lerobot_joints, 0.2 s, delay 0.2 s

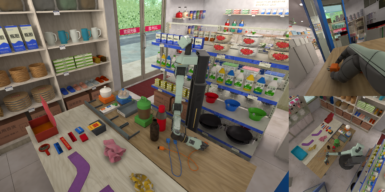R joints -84 38 51 73 -84 -33, -106 621 22, -75 -36 -55, -56 79 26, 18, tips 21 30 148, 20 82 150, 8 53 89, -13 48 80. Torso joints 507. Base. Camera 279 1626 1043, 11 -86 -49, -99 -11 -1
{"j1.pos": -84.2, "j2.pos": 37.8, "j3.pos": 51.4, "j4.pos": 73.4, "j5.pos": -84.5, "j6.pos": -33.2, "grip.pos": 16, "thumb_x.pos": 20.6, "thumb_y.pos": 29.9, "thumb_z.pos": 148.5, "index_x.pos": 20.3, "index_y.pos": 81.6, "index_z.pos": 149.9, "middle_x.pos": 8.4, "middle_y.pos": 52.5, "middle_z.pos": 89.2, "ring_x.pos": -13.3, "ring_y.pos": 48.3, "ring_z.pos": 79.5, "t1.pos": 507.1, "forward.pos": 0.0, "left.pos": 0.0, "turn_left.pos": 0.0}

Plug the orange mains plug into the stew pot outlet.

{"j1.pos": -84.2, "j2.pos": 37.8, "j3.pos": 51.3, "j4.pos": 73.5, "j5.pos": -84.4, "j6.pos": -33.3, "grip.pos": 0, "thumb_x.pos": 21.1, "thumb_y.pos": 45.5, "thumb_z.pos": 145.1, "index_x.pos": 22.6, "index_y.pos": 65.9, "index_z.pos": 146.1, "middle_x.pos": 7.9, "middle_y.pos": 52.0, "middle_z.pos": 86.2, "ring_x.pos": -13.3, "ring_y.pos": 48.3, "ring_z.pos": 76.5, "t1.pos": 507.0, "forward.pos": 0.0, "left.pos": 0.0, "turn_left.pos": 0.0}
